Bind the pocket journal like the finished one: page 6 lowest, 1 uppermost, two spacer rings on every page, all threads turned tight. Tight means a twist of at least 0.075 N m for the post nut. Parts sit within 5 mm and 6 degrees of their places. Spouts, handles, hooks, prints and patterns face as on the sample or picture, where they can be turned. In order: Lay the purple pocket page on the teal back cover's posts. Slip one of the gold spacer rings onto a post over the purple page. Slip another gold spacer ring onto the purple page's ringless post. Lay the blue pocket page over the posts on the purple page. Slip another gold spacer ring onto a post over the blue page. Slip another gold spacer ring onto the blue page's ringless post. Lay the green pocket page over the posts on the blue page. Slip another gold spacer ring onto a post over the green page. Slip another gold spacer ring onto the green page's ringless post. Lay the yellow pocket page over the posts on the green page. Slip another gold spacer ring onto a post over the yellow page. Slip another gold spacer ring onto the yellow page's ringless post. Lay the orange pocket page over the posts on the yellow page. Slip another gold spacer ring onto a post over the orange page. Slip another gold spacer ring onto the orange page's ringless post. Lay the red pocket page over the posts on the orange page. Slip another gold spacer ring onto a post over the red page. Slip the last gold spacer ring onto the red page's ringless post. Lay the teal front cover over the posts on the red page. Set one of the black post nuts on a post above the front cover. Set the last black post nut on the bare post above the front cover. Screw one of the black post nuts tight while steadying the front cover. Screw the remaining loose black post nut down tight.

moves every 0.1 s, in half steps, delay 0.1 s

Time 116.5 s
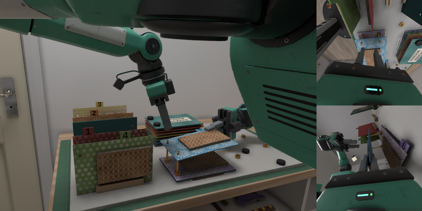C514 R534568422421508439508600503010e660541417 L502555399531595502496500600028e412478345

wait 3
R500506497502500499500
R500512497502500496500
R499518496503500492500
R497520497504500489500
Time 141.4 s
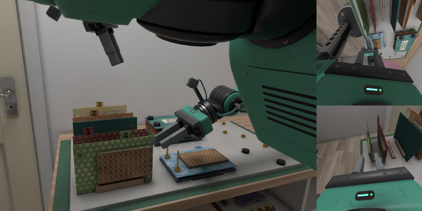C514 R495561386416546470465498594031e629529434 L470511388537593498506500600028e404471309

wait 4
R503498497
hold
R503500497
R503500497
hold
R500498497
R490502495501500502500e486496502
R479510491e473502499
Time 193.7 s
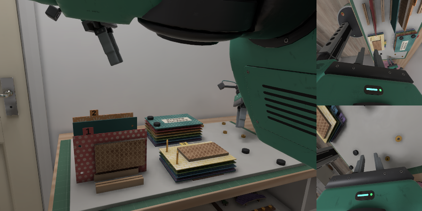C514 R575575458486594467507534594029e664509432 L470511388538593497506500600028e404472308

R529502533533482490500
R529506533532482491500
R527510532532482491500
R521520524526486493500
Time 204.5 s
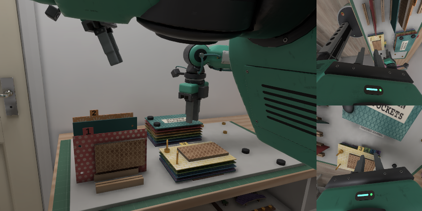C514 R526562435500600500564500577028e619510442 L470511388538593498506500600028e404471308

R578522581
R578524578
R578524578
R578524578
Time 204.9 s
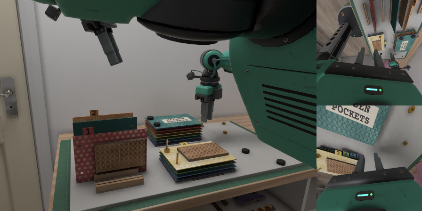C514 R544567454500600500564500577028e638509440 L470511388538593498506500600028e404472308

R578526578
R575528575
R571532573
R559534560
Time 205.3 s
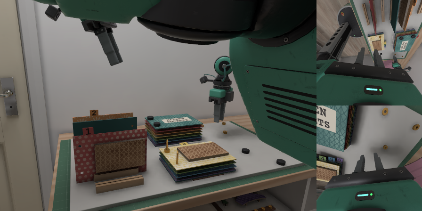C514 R558572468500600500564500577028e646509439 L470511388538593498506500600028e404472308

R544534544501500502500
R524530524
R511528509
R503522500
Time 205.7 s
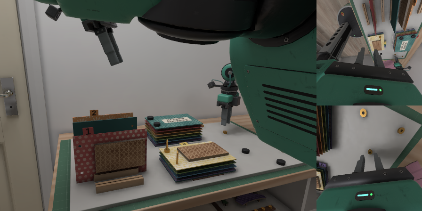C514 R567580478500600500564500577028e650511437 L470511388538593498506500600028e404472308

R500510497
hold
hold
hold
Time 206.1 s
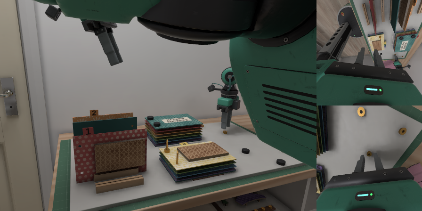C514 R567583478500600500564500577028e650512436 L470511388538593498506500600028e404472308

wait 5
R500498500
hold
hold
hold
R502510496
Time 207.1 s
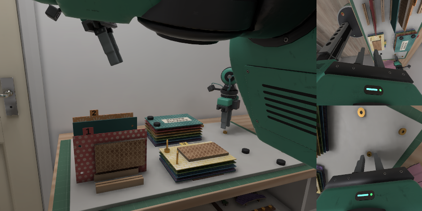C514 R567582478500600500564500577028e650512437 L470511388538593497506500600028e404472308

R503522497
R502530499
R502528499
R502520499
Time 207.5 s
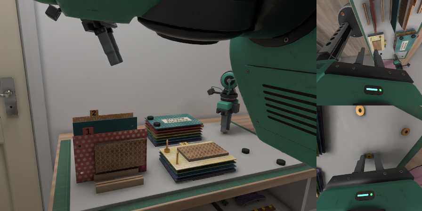C514 R567587478500600500564500577028e649514436 L470511388538593498506500600028e404472308

R502508499
hold
R502500499500500500484
hold
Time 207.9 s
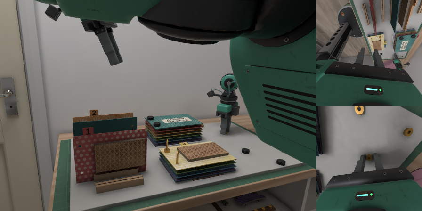C514 R567589478500600501564499577025e649515436 L470511387538593498506500600028e404472308

hold
hold
R500492497
R499480496
R494466490
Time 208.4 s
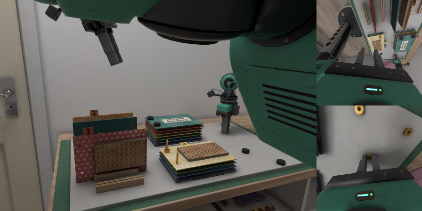C514 R567588478500600500564500577016e649515436 L470511388538593497506500600028e404472308

R484460472
R471460448
R457460426
R448462413
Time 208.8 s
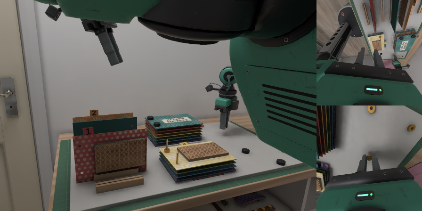C514 R563581471500600501564500577016e649513437 L470511388538593497506500600028e404472308

R444466408
R445470405497500500500
R445470405
R446472407
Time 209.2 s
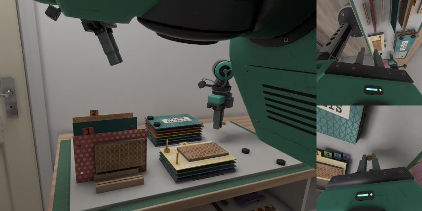C514 R549573450500600500564500577016e642513438 L470511388538593497506500600028e404472308

R445474405
R445476405
R443476406e430502508
R442476405
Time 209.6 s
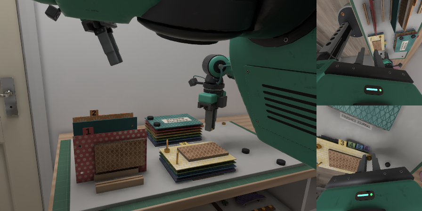C514 R537568431500600500564500577016e630514440 L470511388538593497506500600028e404472308

R445478405
R445480405500498500500
R445480405
R445482405
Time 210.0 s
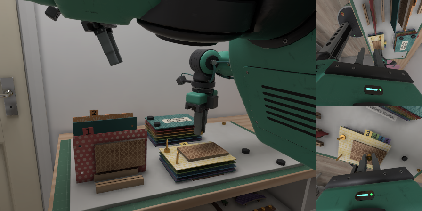C514 R526565414500600500564500577016e617516440 L470511388538593497506500600028e404472308

R445486405
R449494417
R458502430
R474510451
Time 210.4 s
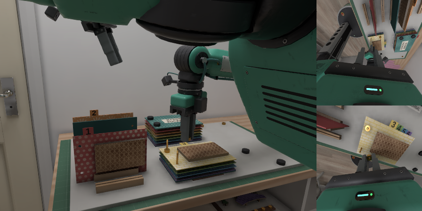C514 R513563394500600500563500577016e596518436 L470511387538593498506500600028e404472309

R488516474
R496514490
hold
hold
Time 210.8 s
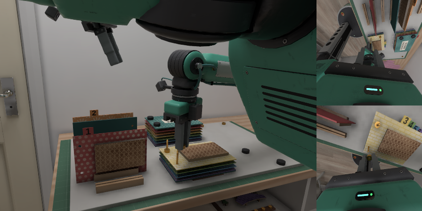C514 R511566391500600500563500577016e593520434 L470511388538593497506500600028e404472309

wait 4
R503500500
R498500501
R497502503
R494502502
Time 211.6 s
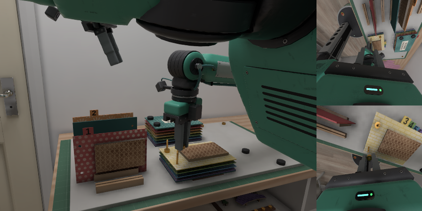C514 R510566391500600500564500577016e593520434 L470511388538593498506500600028e404472309

R495504504
R494504505
R494504505
R496504501
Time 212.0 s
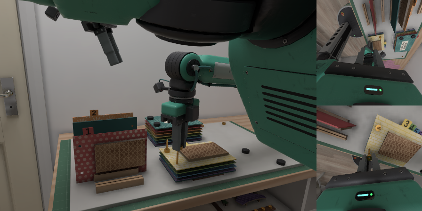C514 R509567392500600500563500577016e592520434 L470511388538593498506500600028e404472309

R498506501
R500508500
R502510499
R503510497
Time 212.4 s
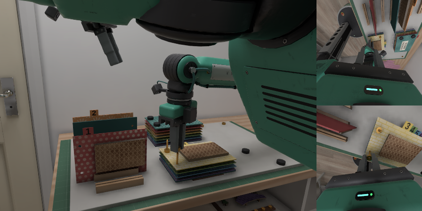C514 R508569393500600500563500577016e591521433 L470511388538593498506500600028e404472309

R502498499
hold
hold
R504498499
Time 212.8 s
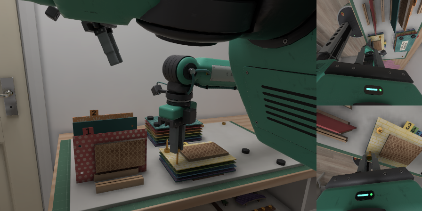C514 R508569393500600500563500577016e591521433 L470511388538593498506500600028e404472309

hold
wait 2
R504500499
hold
R504500499
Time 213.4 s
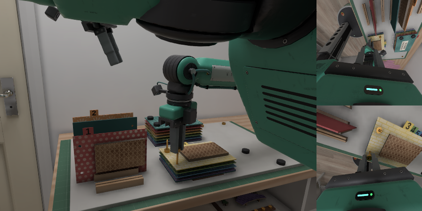C514 R508569393500600500563500577016e592521433 L470511388538593498506500600028e404472309

R503500500
R501498502
R500498500
R499498498
R500498494
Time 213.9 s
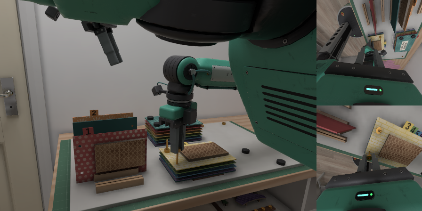C514 R508569393500600500563500577016e592521433 L470511388538593498506500600028e404472309

hold
R505498496
R506498498
R506498500
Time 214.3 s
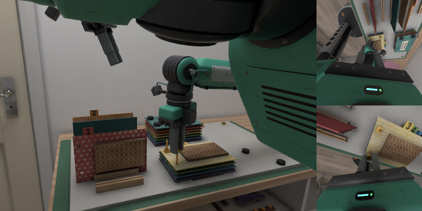C514 R508569392500600500563500577016e591521433 L470511388538593498506500600028e404472309

R506502500
R503506500
R502508499
R502508499
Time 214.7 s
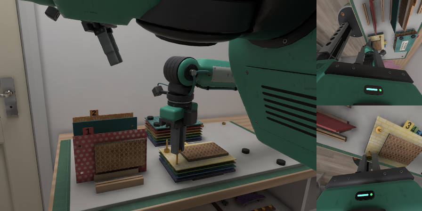C514 R508570393500600500563500577016e592522433 L470511388538593498506500600028e404472309

R502508499
R503508500
R502506499
R502502499
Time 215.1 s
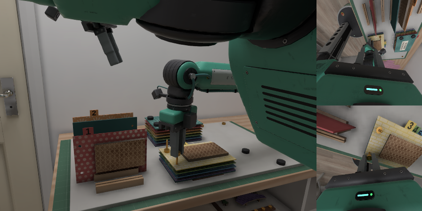C514 R508572393500600500563500577016e592522433 L470511388538593498506500600028e404472309

hold
hold
R503512500
R503528500
R503532497
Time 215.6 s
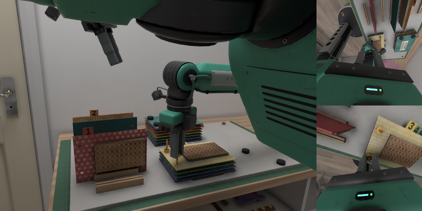C514 R508574393500600500563500577016e592524432 L470511388538593498506500600028e404472309

R503524497500500500512
R502512499
hold
hold
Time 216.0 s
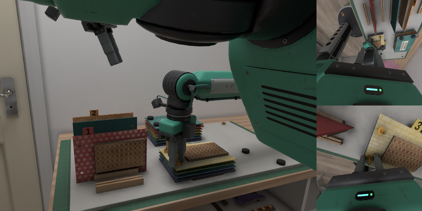C514 R508579393500600500563500577028e592525432 L470511388538593498506500600028e404472309

R502496499
R502484499
R503470500501500502500
R502456499502494509500
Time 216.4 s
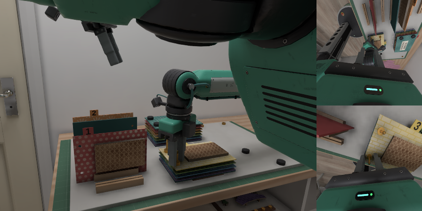C514 R508577393500600500563500577028e592525432 L470511388538593498506500600028e404472309

R497452503503486519500
R492454515504480526500
R485460529504476529500
R480470538505474530500
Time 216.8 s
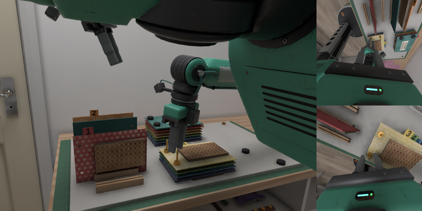C514 R506568395486599502554506584028e596521435 L470511387538593498506500600028e404472309

R477478544506474532503
R475482545506476532500
R475484545505476530500
R477488547505476530500
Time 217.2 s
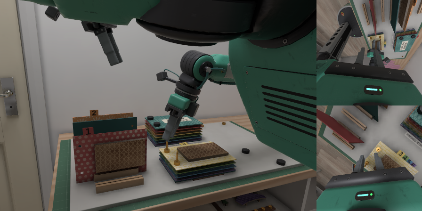C514 R501564404465594501536512592031e605519437 L470511388538593498506500600028e404472309

R477488547506476532500
R477490547506476532500
R477490544506474532500
R475490545505474533500
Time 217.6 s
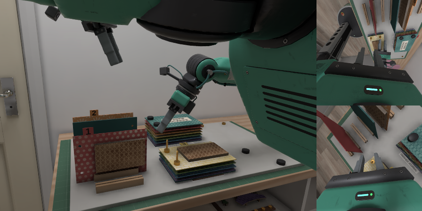C514 R495562415444583496513514598031e617521438 L470511388538593498506500600028e404472308

R477488544503476531500
R478490545505476530500
R478490545506476532500e519506497
R474490543506476532500
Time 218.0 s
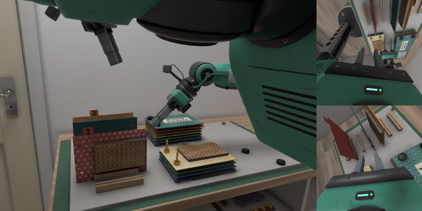C514 R490560425429569487492511599031e622523437 L470511388538593498506500600028e404472308

R474492543506476532500
R473492539506474532500
R472494538506476532500
R466498532505480527500
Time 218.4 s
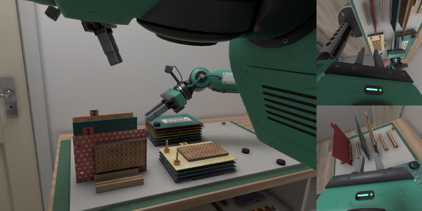C514 R485559432420555477475504597031e622526436 L470511388538593498506500600028e404472308

R466504522505484522500
R468506506503490513500
R478508496
R489504494
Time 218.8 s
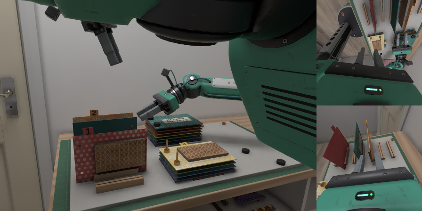C514 R477560436416545470465498594031e615534431 L470511388538593498506500600028e404472308

hold
hold
hold
hold
hold
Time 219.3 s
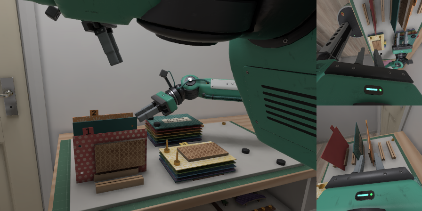C514 R477561436416545470466498594031e614535431 L470511388538593498506500600028e404472308

hold
R492502497
R479508494
R465518488503500500500
R457522484
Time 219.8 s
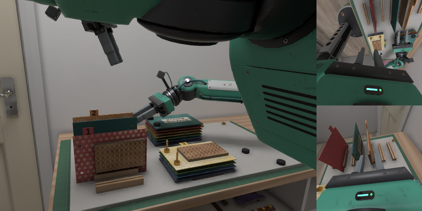C514 R474562435416545470466498594031e612535430 L470511388538593498506500600028e404472308

R455522481501500502500
R462520483
R474514488
R486508493
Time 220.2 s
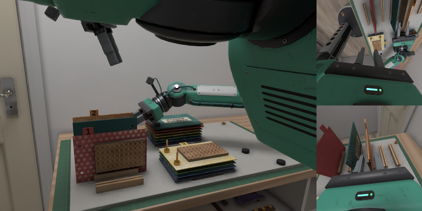C514 R464567432416545470465497594031e601537427 L470511388538593498506500600028e404472308

R495502497
hold
hold
R503496497500500500477
hold
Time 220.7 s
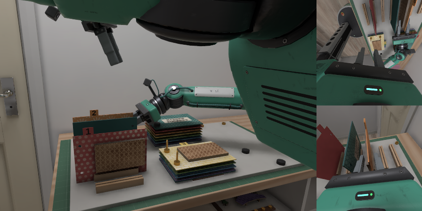C514 R463568432416545471465497594031e600538427 L470511388538593498506500600028e404472308

hold
hold
hold
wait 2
R504488499
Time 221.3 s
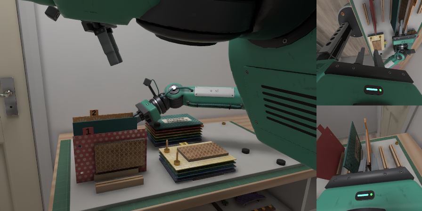C514 R463568431416545470465497594011e600538427 L470511388538593498506500600028e404472308

R503474497
R503460497
R506450498
R510434499
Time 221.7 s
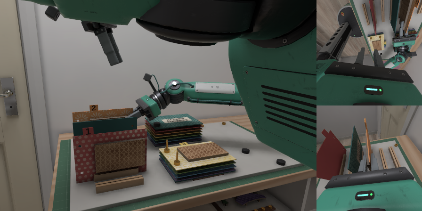C514 R463562431416545471466497594011e601535428 L470511388538593498506500600028e404472308

R517422501
R528424505
R540438510
R554456517500498500500
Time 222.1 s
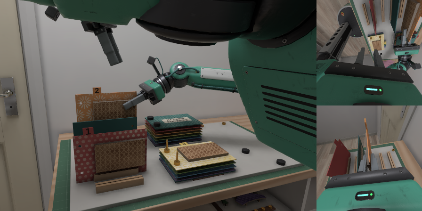C514 R468547433416545471466497594011e607527434 L470511388538593498506500600028e404472308

R566470522
R583484529
R594492532
R597498535
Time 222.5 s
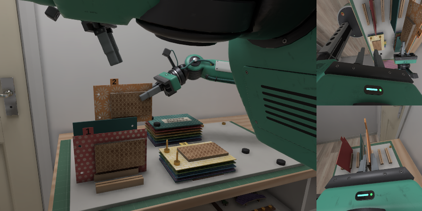C514 R484543438416546470465497594011e622526436 L470511388538593498506500600028e404472308

R591498532
R573500524496500498500
R558498518492500497500
R549498513481500493500
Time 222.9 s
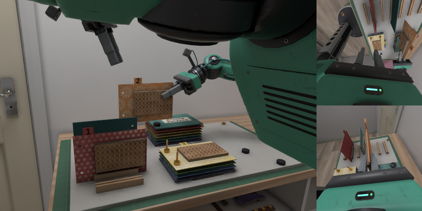C514 R500543444416546469465500594011e635526434 L470511388538593498506500600028e404472308

R549498513471500488500
R549500508467502486500
R551500507466502485500
R551502501466502485500e523492499
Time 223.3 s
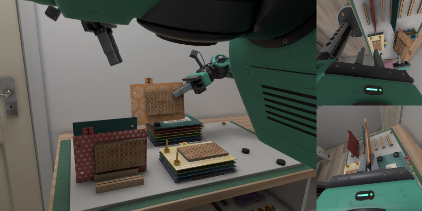C514 R508543446420545461467520592011e639526434 L470511388538593498506500600028e404472308

R553502497466502485500e523492499
R551506488466500485500e524498495
R549508484464500486500e523502493 L504500499
R544508478464502486500 L511508501
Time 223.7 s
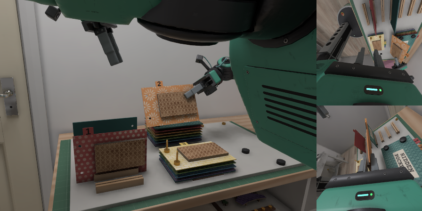C514 R519544445424543451472546584011e645524433 L470511388538593498506500600028e404472308

R543508473466502485500 L520522504500498503500
R541510468466500485500 L535544510500496503500
R539512466466500485500 L550562515500496503500
R535512464464502486500 L558574518500496503500
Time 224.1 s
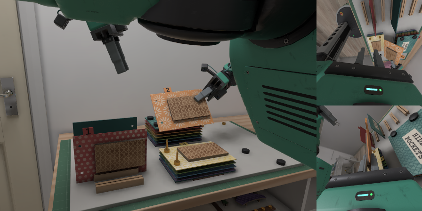C514 R528547438428536441480571568011e652525430 L476520390536593498504501600028e404473314

R531510463464502486500 L560578520501494504500
R531514460466500485500 L561580519e510512563
R528512460467500486500 L563580517501496502500
R530516461466502485500 L561578519501494502500
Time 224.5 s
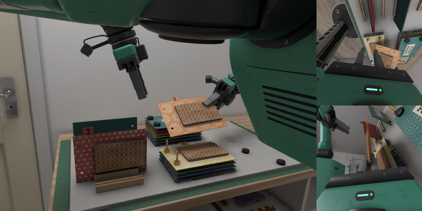C514 R534550431430527434489587548011e657528427 L488537394534594499501501600028e406476327

R528516462466502485500 L560576517501494504500
R525518462464502486500 L554568517501494504500
R524522466464502486500 L544556515
R522530470466500485500 L532540509501496502500
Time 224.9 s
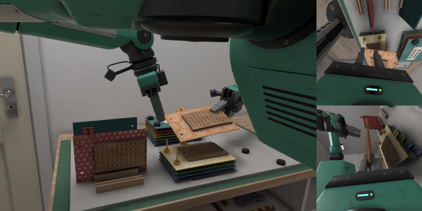C514 R539554423431517429499597524011e661531423 L500551398532595500497501600028e410482340

R516532476467500486500 L518524503
R508532485472500489500 L508510501501498502500
R503524492481502493500
R500514497
